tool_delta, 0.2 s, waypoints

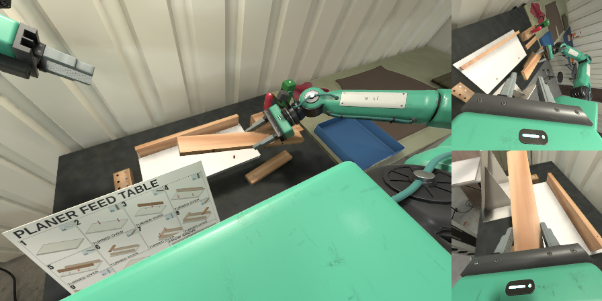R 92 466 381, -81 54 -22, -30 -6 95, 58. L -306 220 359, 74 63 22, 67 -65 -37, 44. Base. Head -25 55. Camera 649, 0 82 58, 100 0 0

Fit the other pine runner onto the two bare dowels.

R552518509500498500490 L508519507484494496505
